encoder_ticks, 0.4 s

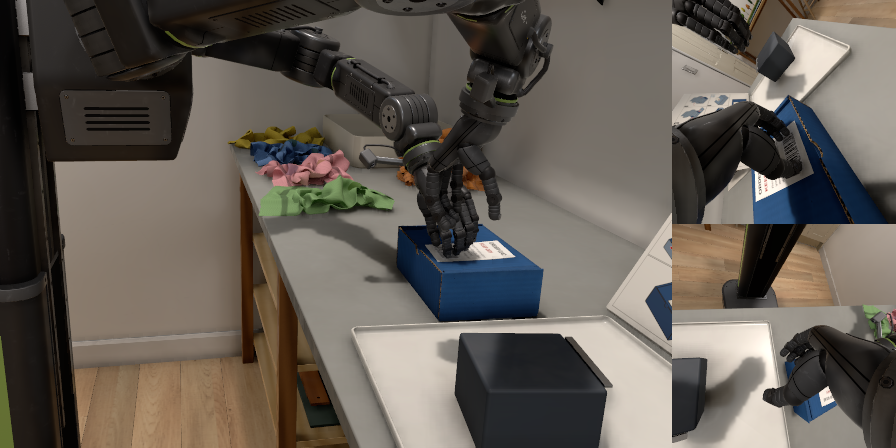R joints 111 50 -118 110 114 -71 -79, 438 -202 178, 24 -28 -93, -60 71 -37, 50, tips 13 8 104, 18 70 105, 3 70 105, -10 72 102, -24 73 92. L joints 79 31 -100 102 74 -37 -15, 483 -19 81, 21 0 -98, -7 100 -2, 37, tips 13 -15 104, 18 -64 105, 3 -64 105, -11 -64 102, -23 -66 92. Torso joints 726. Base. Camera 120 -913 390, 21 94 -28, 98 -21 3
3307,2617,710,3300,3344,1237,1149,50,13,8,104,18,70,105,3,70,105,-10,72,102,-24,73,92,2946,2397,910,3208,2893,1625,1877,37,13,-15,104,18,-64,105,3,-64,105,-11,-64,102,-23,-66,92,726,0,0,2048

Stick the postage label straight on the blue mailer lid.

3307,2616,710,3298,3344,1237,1149,50,13,8,104,18,70,105,3,70,105,-10,72,102,-23,72,92,2941,2396,906,3205,2891,1627,1876,16,12,-27,104,18,-53,105,3,-51,105,-11,-52,102,-23,-53,92,726,0,0,2048
